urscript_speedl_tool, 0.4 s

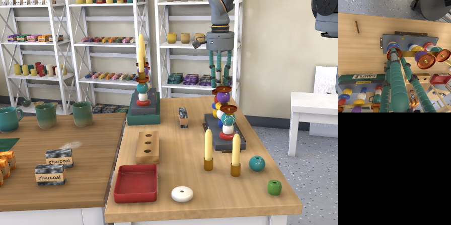R 178 364 1259, 0 100 -1, 74 -1 -67, 36. Base. Camera 519, -1 35 94, 100 3 0

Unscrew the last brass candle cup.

speedl(in_tool([0.000, -0.001, 0.000, 0.01, -0.01, 2.08]), a=5)
rq_move(183)
set_base([0.000, 0.000, 0.000])
